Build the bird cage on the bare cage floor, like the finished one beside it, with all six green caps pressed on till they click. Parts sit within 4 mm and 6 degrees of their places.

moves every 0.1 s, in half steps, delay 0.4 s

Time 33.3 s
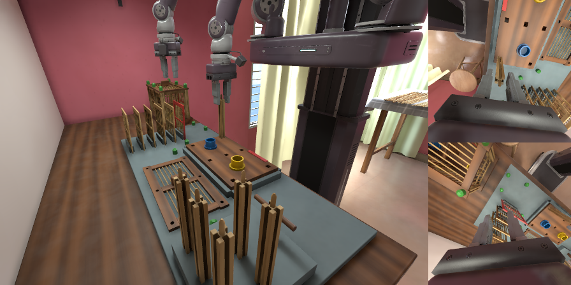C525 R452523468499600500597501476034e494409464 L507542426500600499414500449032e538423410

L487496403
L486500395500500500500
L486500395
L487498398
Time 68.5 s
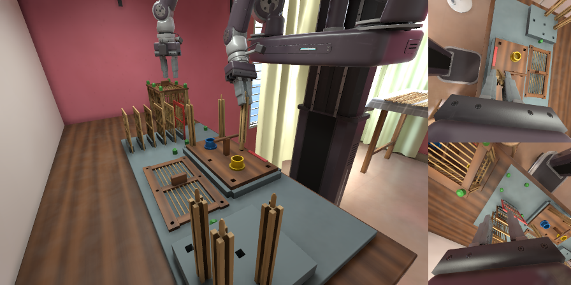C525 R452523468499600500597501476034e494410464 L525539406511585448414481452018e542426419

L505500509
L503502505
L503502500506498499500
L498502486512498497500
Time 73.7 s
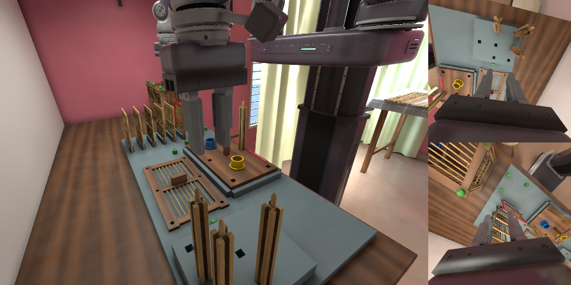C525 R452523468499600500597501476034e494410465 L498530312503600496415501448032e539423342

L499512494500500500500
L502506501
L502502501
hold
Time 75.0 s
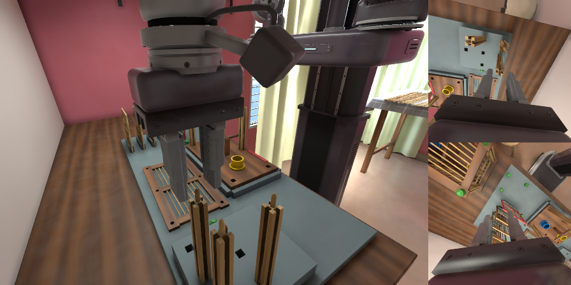C525 R452523468499600500597501476034e494410465 L495536298501600500414501448032e539436332

L503514500
L502508501
hold
hold
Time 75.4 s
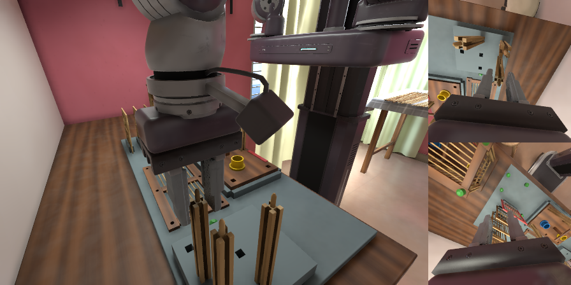C525 R452523468499600500597501476034e494410465 L495545298501600500414501449032e537442331

L503498500499500502469
hold
L503498500500500500500
hold
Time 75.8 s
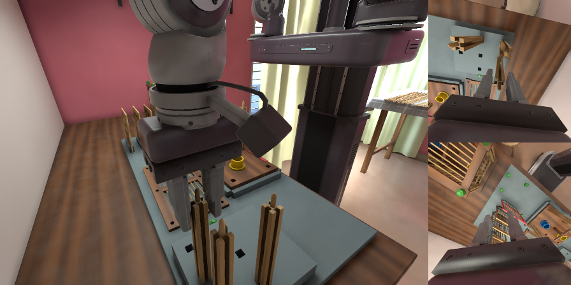C525 R452523468499600500597501476034e494409465 L495547298501600500414501449032e537444331

hold
hold
L502482501
L502466501
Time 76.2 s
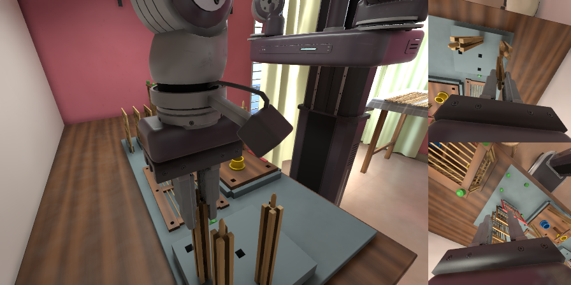C525 R452523468499600500597501476034e494410465 L495547298500600500414500449018e537444331

L503452502
L504446508
L501452534503500500500
L500466564507500498500
L502474588510500497500
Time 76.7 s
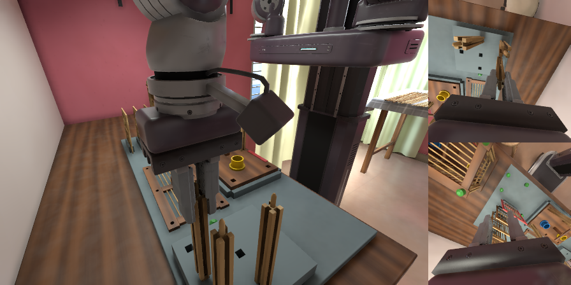C525 R452523468499600500597501476034e494409465 L495543298501600500414500449018e537441331

L500476602510498497500
L500476610510498497500
L501476611511500499500
L501476611512500497500
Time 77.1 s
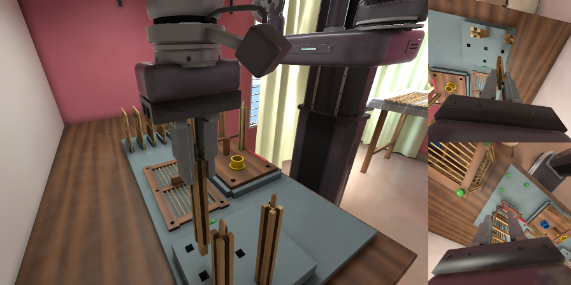C525 R452523468499600500597501476034e494410465 L495534305501600501414501449018e538432336

L500476610511498496500
L501478608510498497500
L500478610511498499500
L500478610512500497500
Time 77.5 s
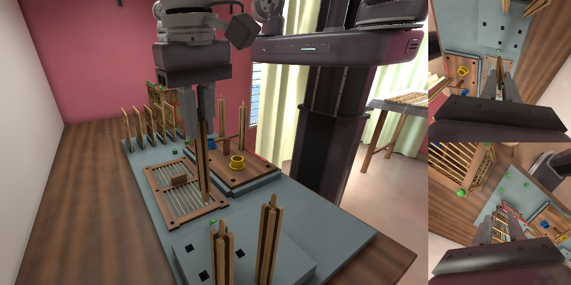C525 R452523468499600500597501476034e494410465 L495529328502600508415506448018e538422346

L501480608512500497500
L501496598511498499500
L501516585508498499500
L502540552506500499500
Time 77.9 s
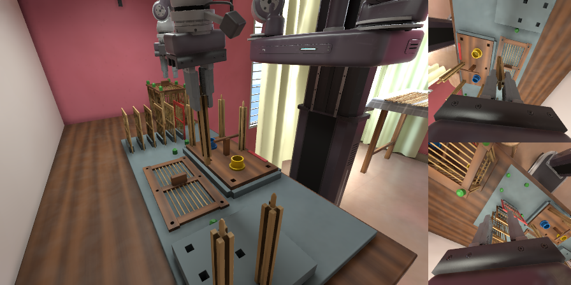C525 R452523468499600500597501476034e494410464 L494524352504599514415511448018e537416358

L501558521
Re500502500 L501556506e468534498
L502540501
L503524500
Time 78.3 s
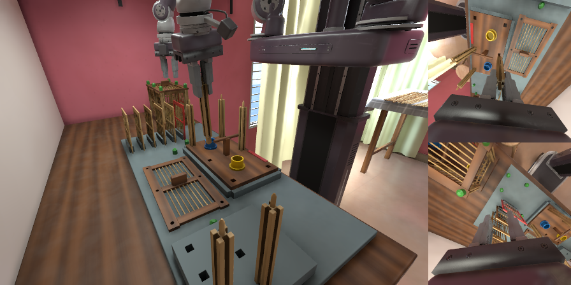C525 R452523468499600500597501476034e494410464 L494523373505598521416516448018e536415368

L503512500
hold
L504500498
hold
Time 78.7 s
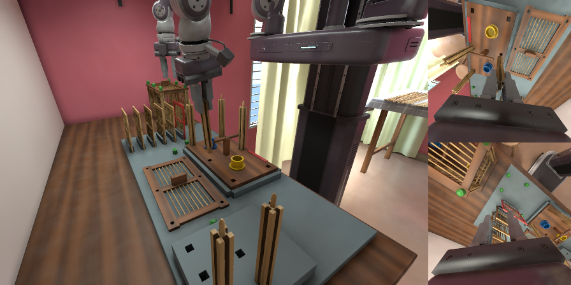C525 R452523468499600500597501476034e495410464 L494534376506597522416517449018e530421368

hold
hold
Re508506499 L503506500501500498500
L506512499
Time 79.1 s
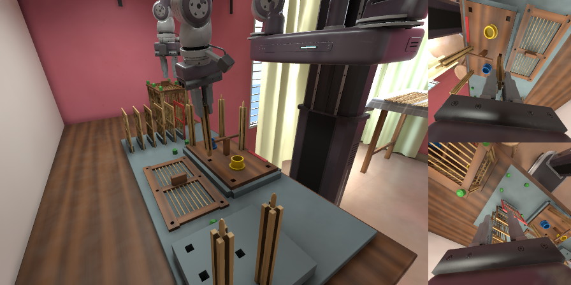C525 R452523468499600500597501476034e495410464 L494536376505597522416516448018e530422368

L506512499503500500500
L503510500
L503510500
L501504498
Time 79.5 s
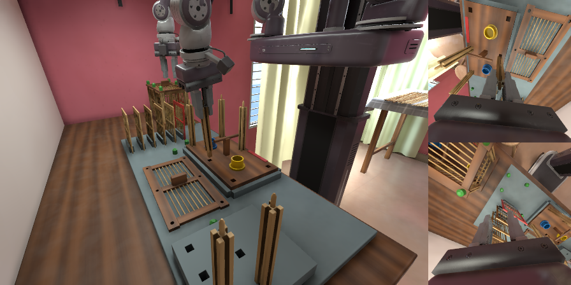C525 R452523468499600500597501476034e495410464 L494538376506597522416517449018e530424368

L499500494
L500498490
L502498488
L500500490
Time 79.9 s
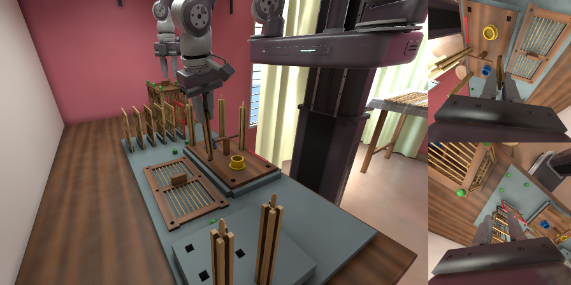C525 R452523468499600500597501476034e496410464 L494540376506597523416518449018e529426368

L501502493
L503504500497498500500
L506504512488498503500
L510502526478500505500
